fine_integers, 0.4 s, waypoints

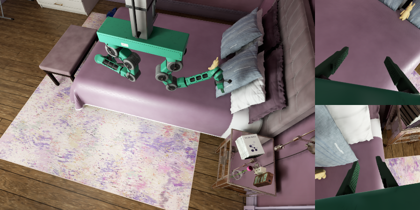R 115 -675 316, 8 -47 -88, -99 -16 0, 45. L 206 352 249, 64 -52 -57, -65 -76 -4, 104. Base. Camera -935 -399 1648, 47 15 -87, 31 -95 0
11499,-67464,31577,21158,-17951,5300,4500,20616,35179,24945,23877,-9031,12688,10400,0,0,0

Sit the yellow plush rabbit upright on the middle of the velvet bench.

11376,-67400,31567,21163,-17942,5316,4500,20471,35191,24913,23883,-9046,12634,10400,10009,4303,1947
